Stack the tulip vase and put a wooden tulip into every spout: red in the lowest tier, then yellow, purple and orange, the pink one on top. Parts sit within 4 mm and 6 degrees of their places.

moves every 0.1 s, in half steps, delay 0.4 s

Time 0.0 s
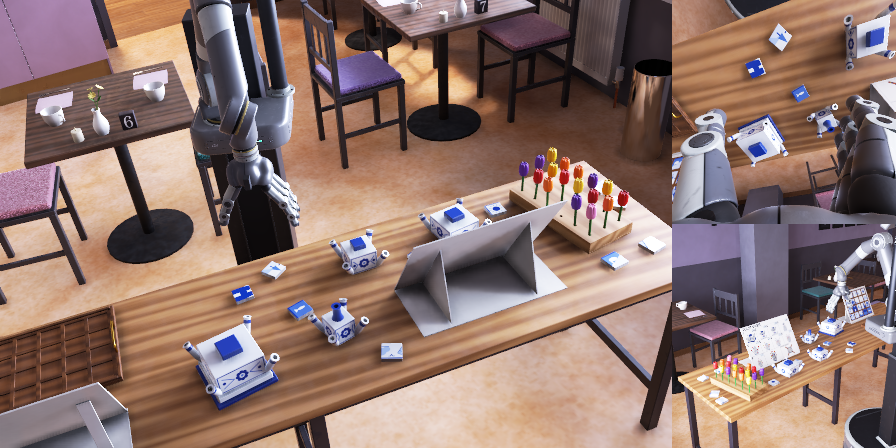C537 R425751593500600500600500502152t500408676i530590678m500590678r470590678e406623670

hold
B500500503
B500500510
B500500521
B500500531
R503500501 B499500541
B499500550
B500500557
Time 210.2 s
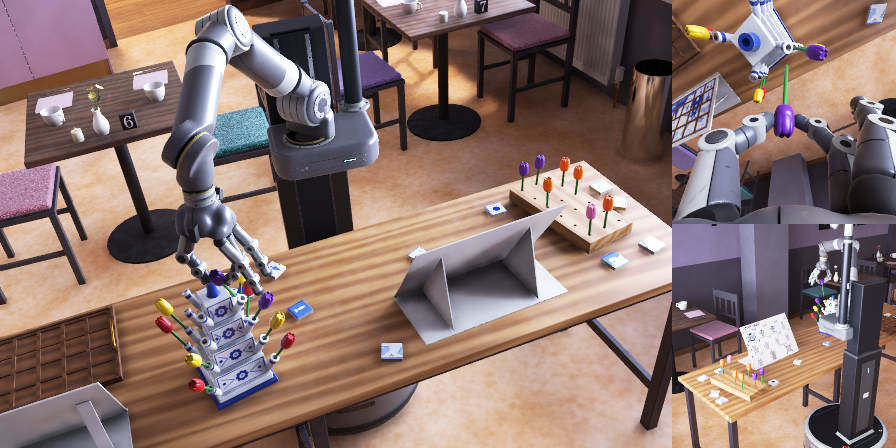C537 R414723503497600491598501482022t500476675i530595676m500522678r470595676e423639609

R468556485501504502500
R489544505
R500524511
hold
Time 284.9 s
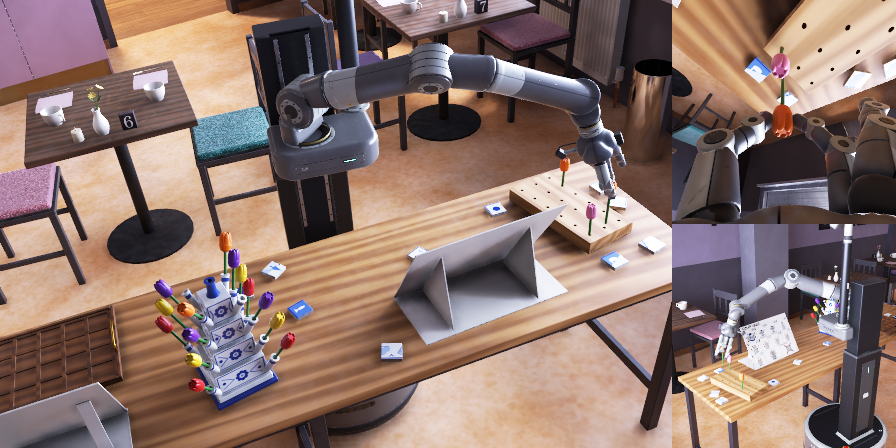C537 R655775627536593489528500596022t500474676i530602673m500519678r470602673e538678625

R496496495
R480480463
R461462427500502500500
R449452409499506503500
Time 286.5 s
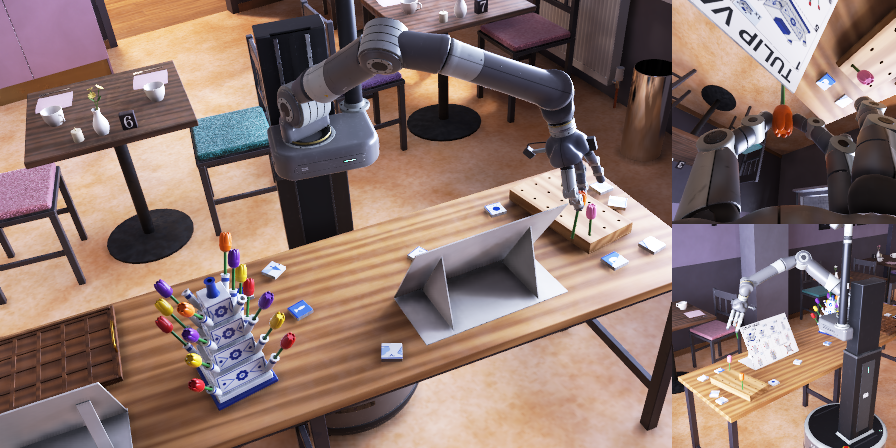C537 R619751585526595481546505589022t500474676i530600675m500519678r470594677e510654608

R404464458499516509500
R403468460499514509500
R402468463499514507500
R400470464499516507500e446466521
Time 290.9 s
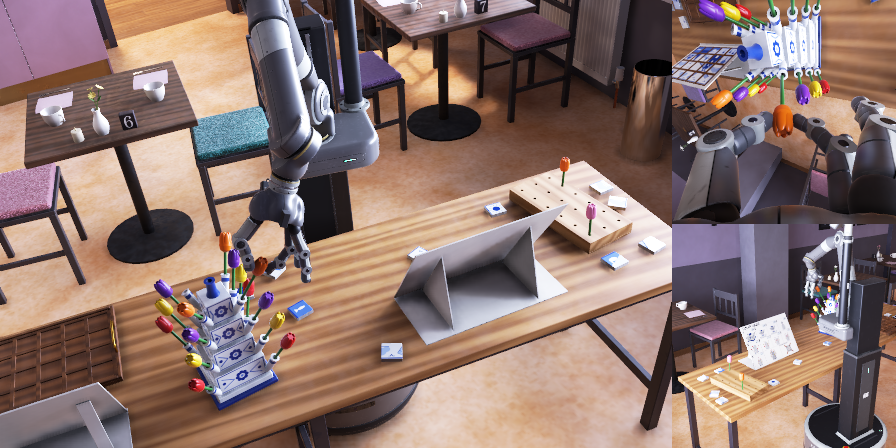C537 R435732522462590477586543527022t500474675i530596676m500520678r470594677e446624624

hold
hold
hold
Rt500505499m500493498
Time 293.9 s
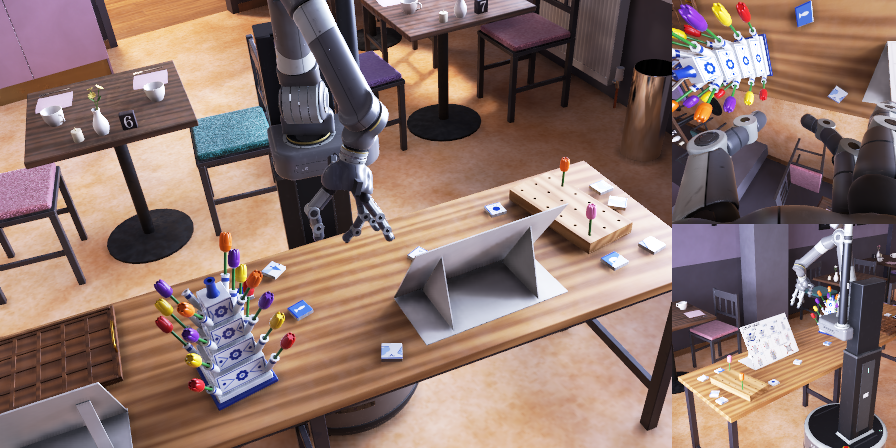C537 R476738553469592476588538530047t500464676i530619662m500534678r470624657e457618639

R583520569501498493500i500507493e509502496
R583520569501496493500i500503497
R583520569503496492500i500502498
R583520569503496492500i500504496
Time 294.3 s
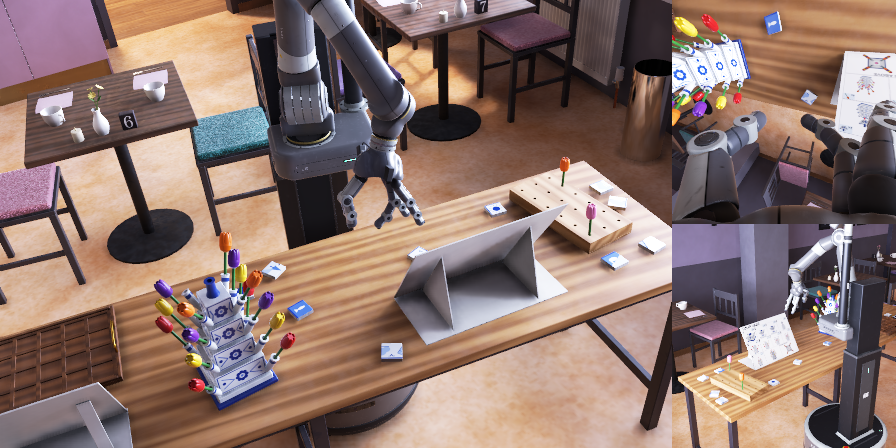C537 R495742568473593476589534532047t500464676i530620661m500534678r470624657e461617643

R583520569
R583520569501498493500i500504496
R584520571503496492500i500503497
R581518570503496492500
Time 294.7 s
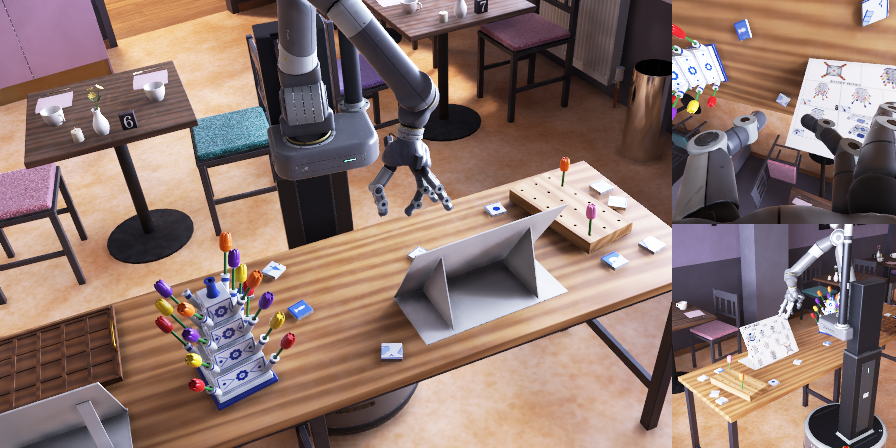C537 R513746584478594476589530534047t500464676i530622660m500534678r470624657e464617642

R582520567501496493500
R583520569501496493500i500503497
R584520571501496493500
R583520569501496493500e554528473
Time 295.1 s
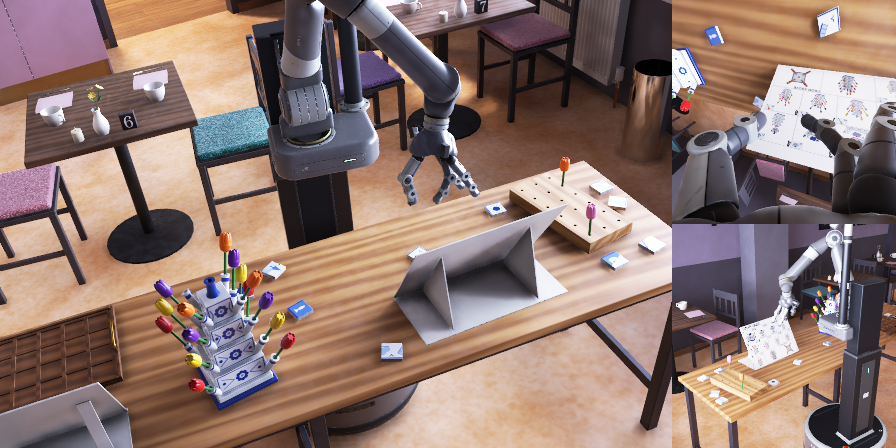C537 R532750599482595476590526536047t500464676i530622660m500534678r470624657e471620636

R583520569503496492500
R583520569503498492500i500503497
R581520570501496493500
R581520570501496493500
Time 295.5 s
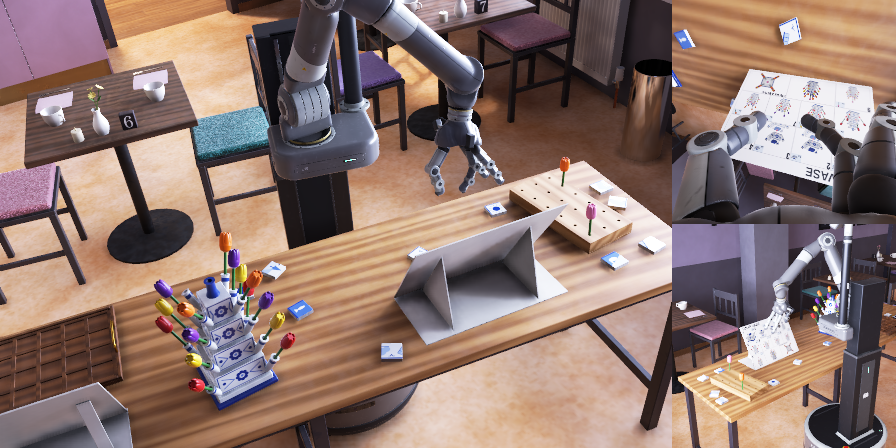C537 R550755614487596476590521538047t500464676i530621660m500534678r470624657e482624630

R583520569501496491500i500503497
R582520567501496491500
R581520570503496492500i500503497
R583520569503496492500i500503497e566544512
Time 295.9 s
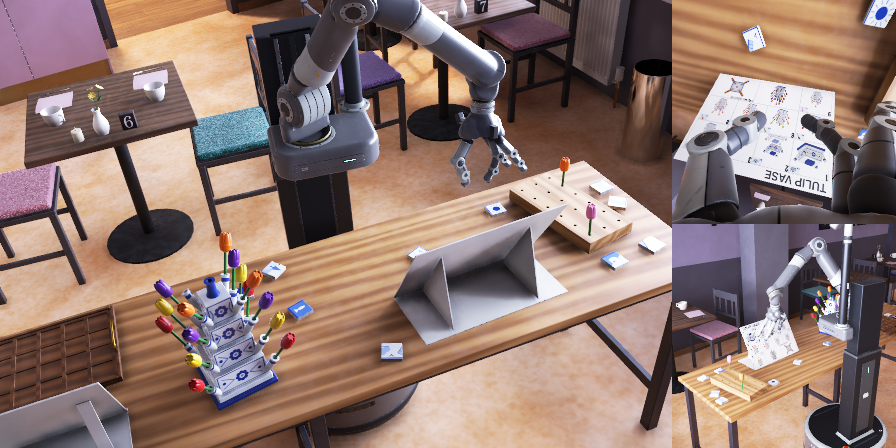C537 R569760630492597477590517541047t500464676i530620661m500534678r470624657e496632627

R583522569501496493500i500506494e564548519
R582522567501496493500
R583522569501496491500
R582520567501498491500
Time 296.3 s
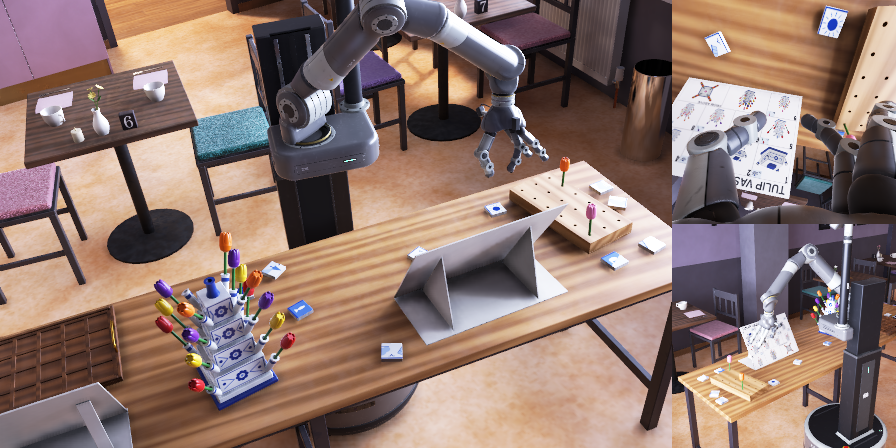C537 R587764645497598478590512543047t500464676i530618663m500534678r470624657e511640629

R584522567501496493500
R584522567501496493500
R584524567501496493500
R584522567501496493500
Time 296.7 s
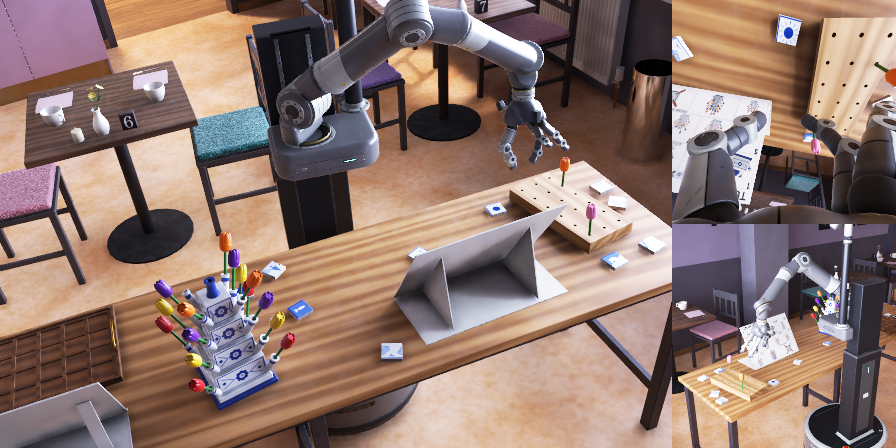C537 R606769660502598479589508545047t500464676i530619662m500534678r470624657e526651636

R584524565501498493500
R582526561501498493500e540578559
R573528554501496493500
R550528536
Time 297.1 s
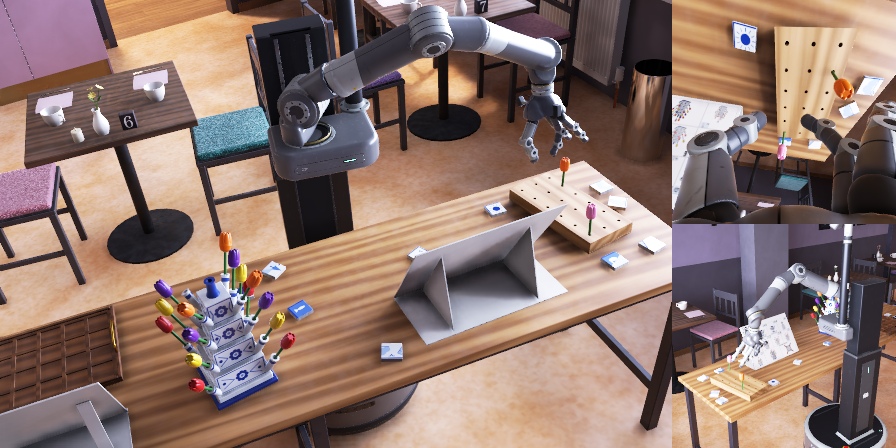C537 R625774675506598480588505547047t500464676i530619662m500534678r470624657e539665647

R527526517
R510514504500500496500
hold
hold
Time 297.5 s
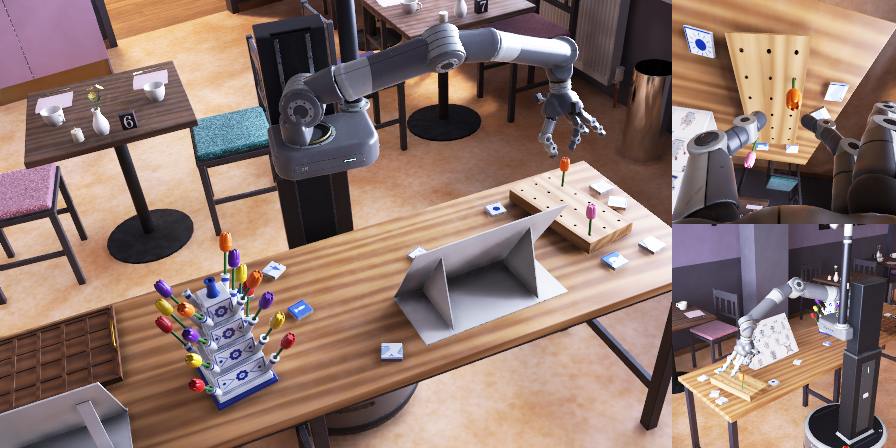C537 R641780688509598481588502548047t500464676i530619662m500534678r470624657e548682661

hold
R499516498t500504500m500495500
R499532498499498498500t500505500m500494500
R499542498
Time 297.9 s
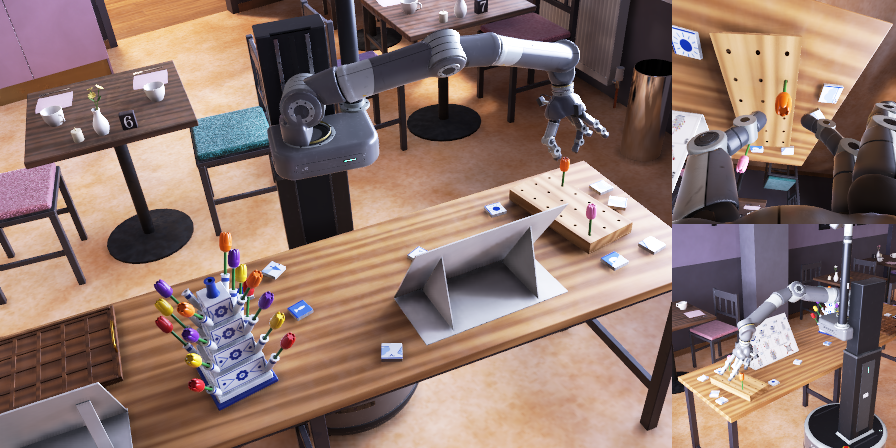C537 R643783689510598481588500548047t500464676i530619662m500534678r470624657e549687665

R502540499t500505500m500494500
R500532500t500504500m500494500
R498520501t500504500m500494500
R500508500t500504500m500494499
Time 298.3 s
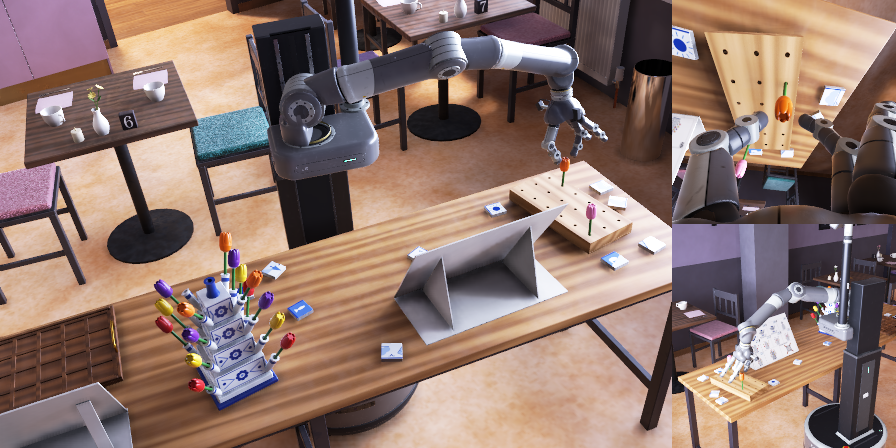C537 R643788689511597480587500549039t500467676i530619662m500529678r470624657e550689665

Rt500504501m500494500
Rt500504500m500495500
R499498498t500502500m500496499r500500501
R499496498t500505498i500503498m500491496r500495504
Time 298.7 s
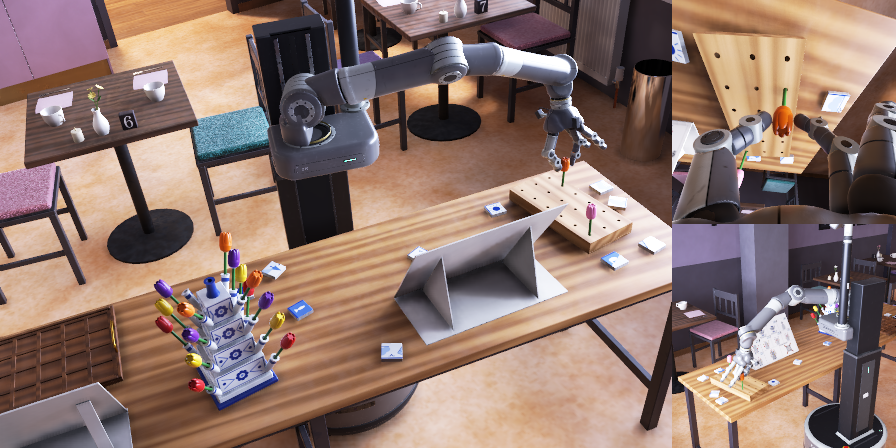C537 R643794689511597480587500549028t500472676i530619662m500523678r470624657e551692665

R500492500t500509497i500498501m500486494r500493506
R498472501i500494504r500492506
R498450501t500511497i500492506m500485495r500492506
R499436498i500492505r500492506
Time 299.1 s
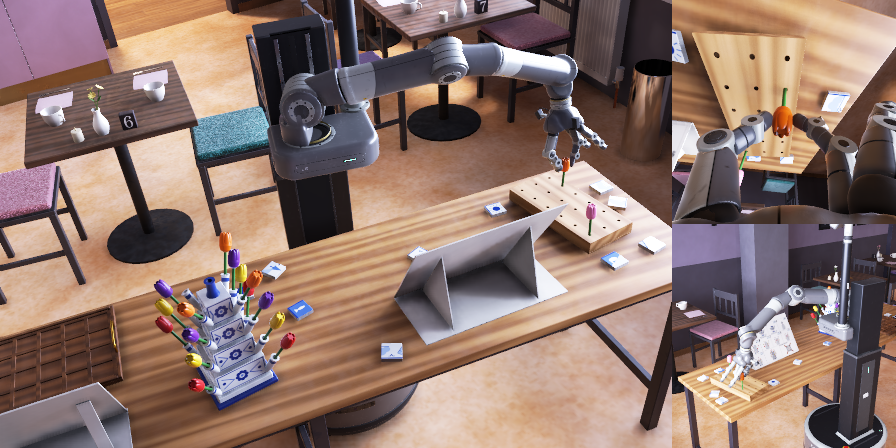C537 R644794689511597480587500549025t500473676i530619662m500521679r470624657e551693665

R493438494i500492505r500492505
R473452481i500492505r500492505e483448466
R449466465t500509497i500492505r500492505e476436443
R431472449502504499500i500492505r500492505
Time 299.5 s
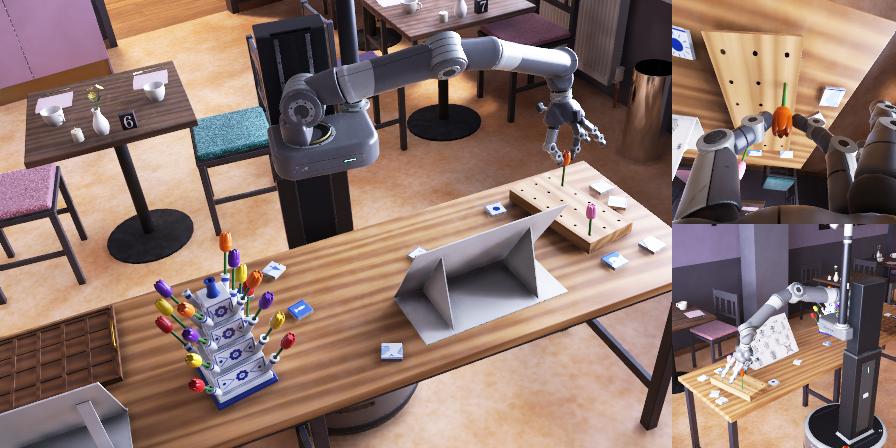C537 R643786689512597480587499549023t500474676i530613666m500520678r470615664e550689665

R419472441504510498500i500493504r500492505
R412472439504512500500r500491504
R411472438504510500500
R414474439506510500500e436432436
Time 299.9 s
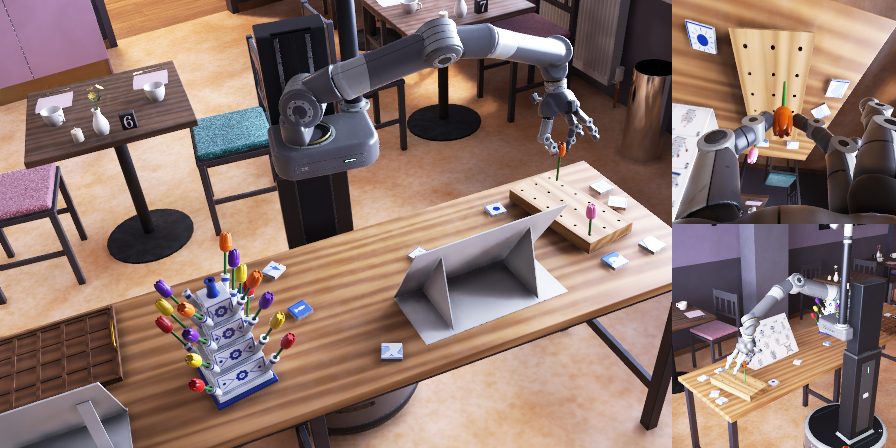C537 R636777684512597480587499549023t500474676i530604672m500520678r470605671e546677658

R418476443504512500500e437444444
R449486465503508501500e461468469
R484496487
Ri500498500r500499501
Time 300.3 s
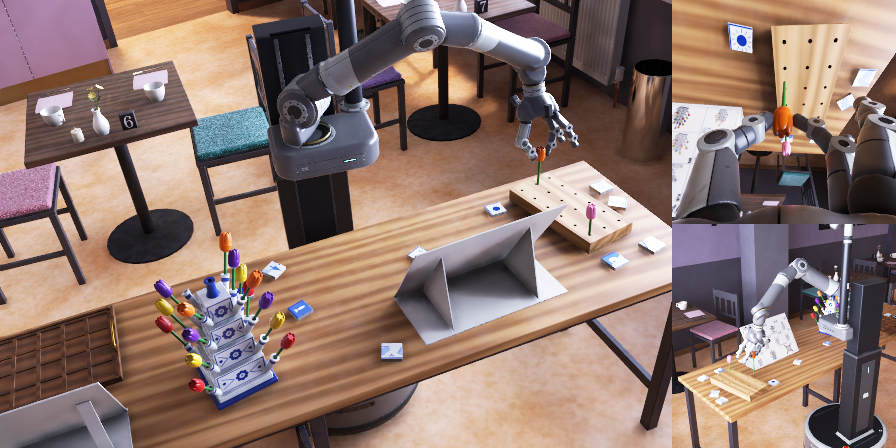C537 R617771670513598482591496542023t500474676i530598675m500520678r470596675e534658642

R503500501
R492496497501502502500
R461488475502506499500i500498501
R431480449506510498500
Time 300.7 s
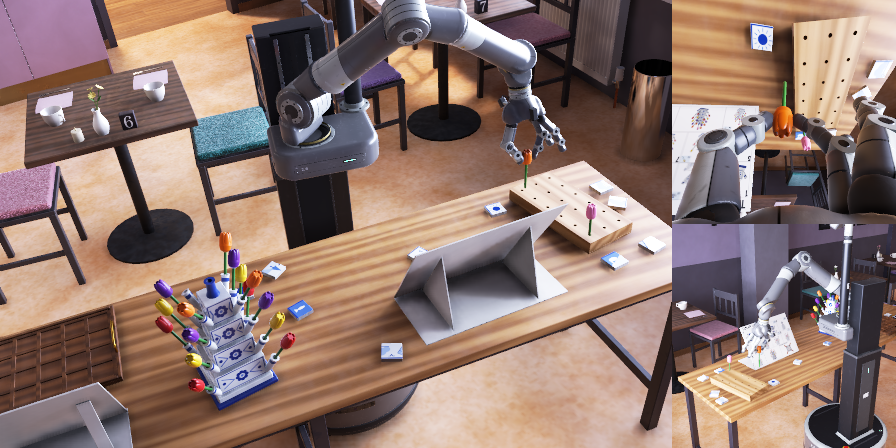C537 R608768664513598484592494538022t500474676i530598675m500520678r470595675e524650635

R413474437507512497500
R408474437508512499500
R412476439507514501500
R412476439507514501500e410456477
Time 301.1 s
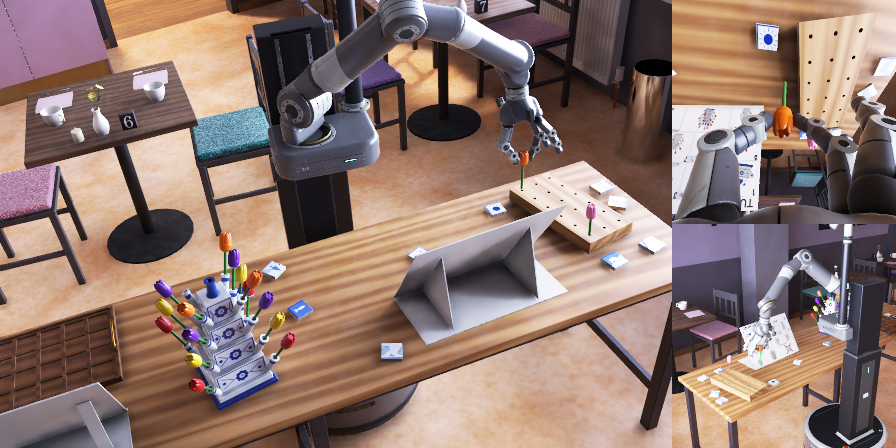C537 R603767661512598484594494535023t500474676i530595676m500520678r470594676e522648633

R412476439506514500500e406458483
R411476438508514499500
R412476441507514501500e409458515
R415478442507514501500e419454545
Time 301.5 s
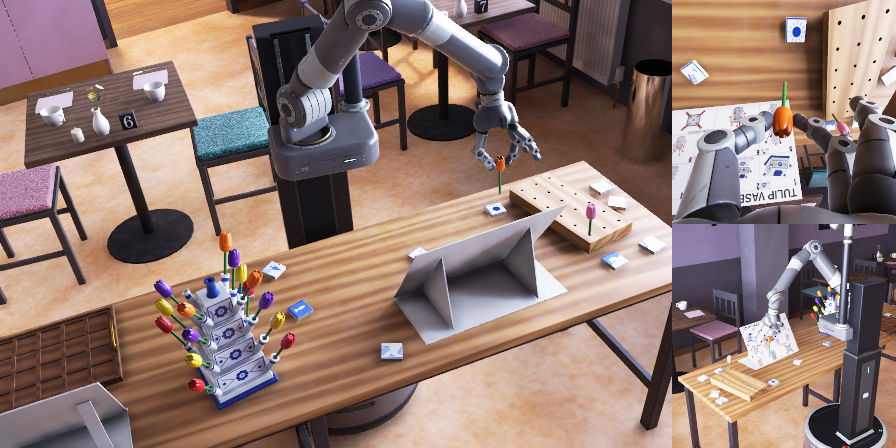C537 R583761647513599488596491525023t500474676i530594676m500520678r470594676e503636627

R415478442507514501500e425454570
R412476441506514500500e433458584
R410476440506514500500e446466594
R410478440506516500500e460474597
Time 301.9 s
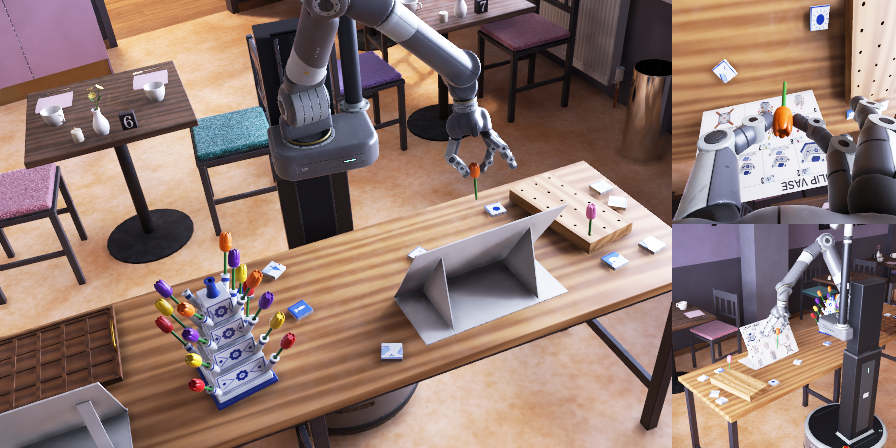C537 R564756634513599492598489514023t500474676i530594676m500520678r470594676e482626627

R411478442504516500500
R411476442504514500500
R409476443504514500500
R407478444504516500500
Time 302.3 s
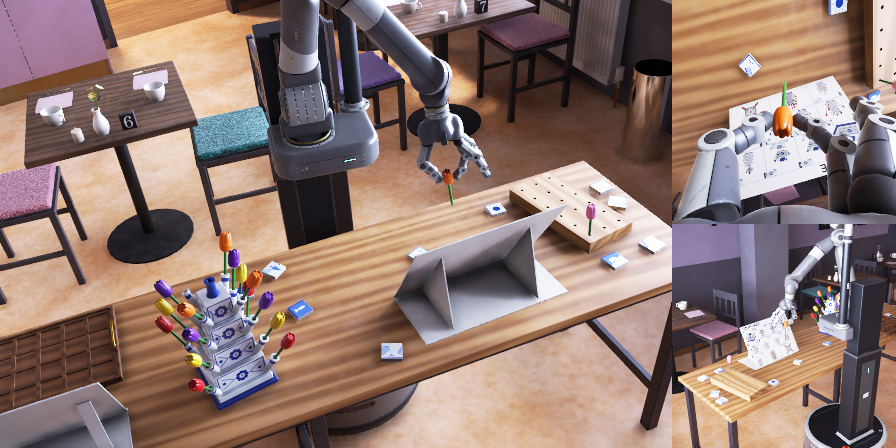C537 R544751621513599495599487503023t500474676i530594676m500520678r470594676e467617645

R408478445502516499500
R408480445500516500500
R408480445500516500500
R407480444502514499500
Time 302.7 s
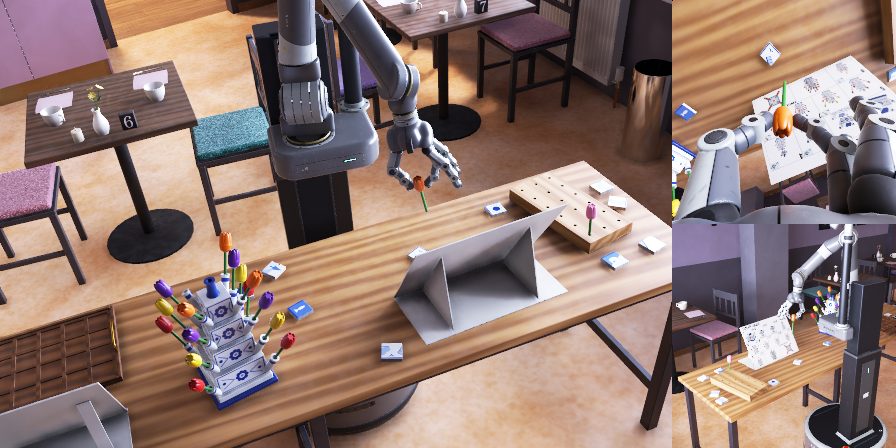C537 R524746609514599497599485491023t500474676i530594677m500520678r470594676e463614664

R405480444500514500500
R406480446499516498500
R407480448499516498500
R406482446497516499500
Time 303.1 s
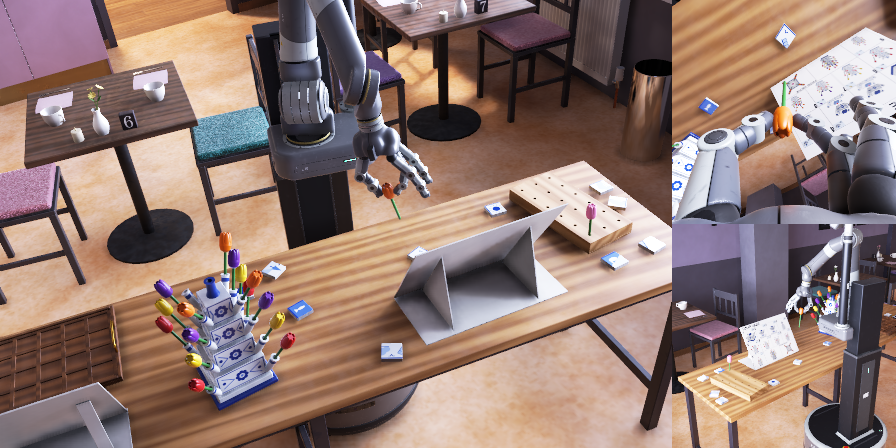C537 R504742597516599496596483479023t500474676i530594677m500520678r470594676e462615672

R404484447497516499500
R402482448497514499500
R403482450497514497500
R406482451497514497500
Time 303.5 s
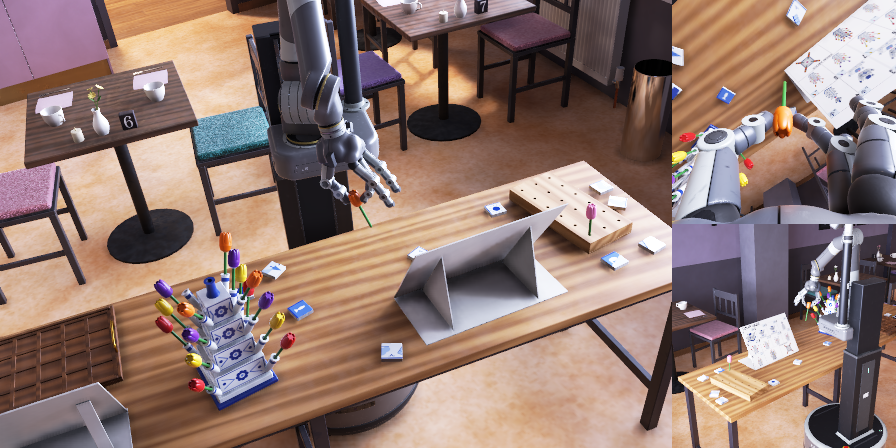C537 R484737585519598494593480468023t500474676i530594677m500520678r470594676e461614671

R404482452497514497500
R402484452497516497500
R403486454496516495500
R403484454496514495500
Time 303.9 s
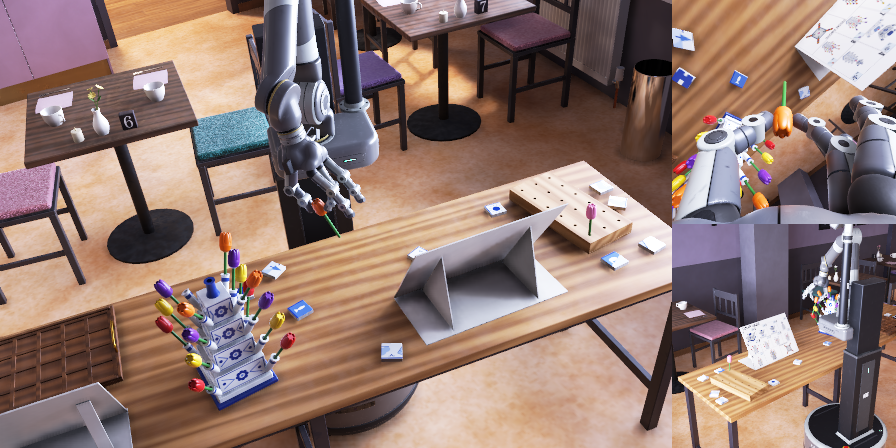C537 R462733574521597489588476459023t500474676i530594677m500520678r470594676e458614665

R401484455496512495500
R401486455496514495500
R400486458496514495500
R401486461497512497500
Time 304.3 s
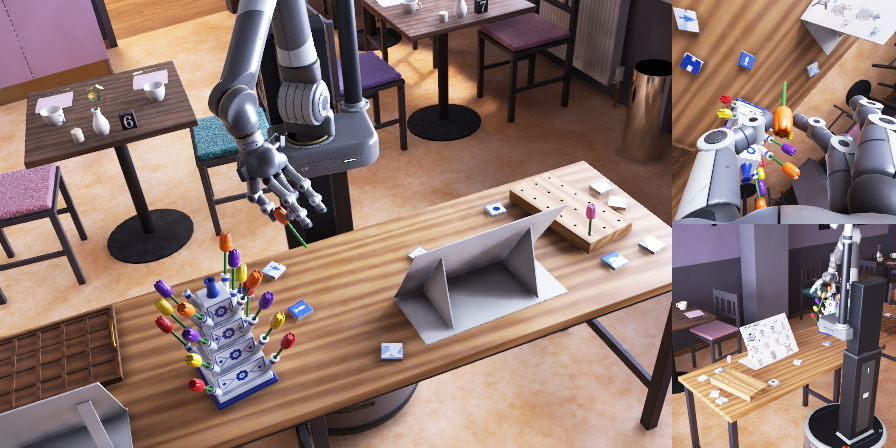C537 R441729563523596485582472450023t500474676i530594677m500520678r470594676e453615657

R399488462497512497500e450518458
R398490463498514494500
R396490464498514494500
R398492465496512495500
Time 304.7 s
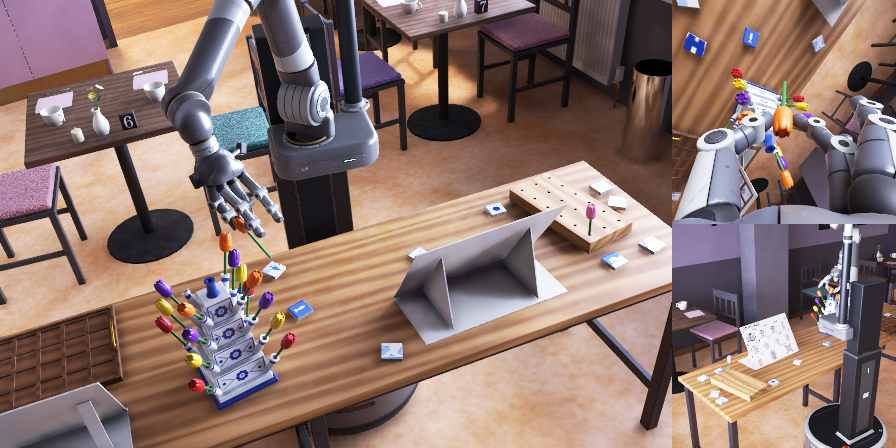C537 R419726554526595480575467443023t500474676i530594677m500520678r470594676e445617646

R398494469497510497500
R395496472498510496500
R397500478498510496500
R408504482499510498500
